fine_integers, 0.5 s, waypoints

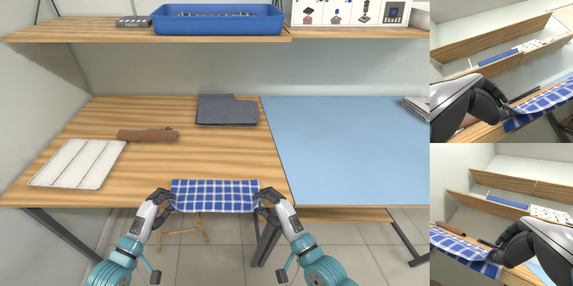R 468 -132 812, 69 53 -49, 58 0 81, 16, tips 15 31 124, 21 63 125, 4 62 125. L 466 131 812, 74 -43 -52, -58 0 -82, 14, tips 15 -32 124, 21 -62 125, 4 -61 125. Base. Head 0 43. Camera 165 0 1332, 73 0 -68, 0 -100 0
46803,-13150,81223,14903,20025,14024,1623,1531,3142,12435,2108,6284,12538,417,6245,12522,46631,13147,81243,-15296,19361,-12830,1419,1477,-3241,12418,2094,-6172,12543,381,-6147,12502,0,0,0,6,7493

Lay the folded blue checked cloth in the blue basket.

45398,-13698,81230,14476,19350,13790,2593,1524,2498,12419,2110,6819,12522,414,6845,12521,45229,13673,81243,-14889,18669,-12724,2611,1471,-2508,12423,2098,-6800,12524,380,-6763,12489,-8,-1,0,6,7500
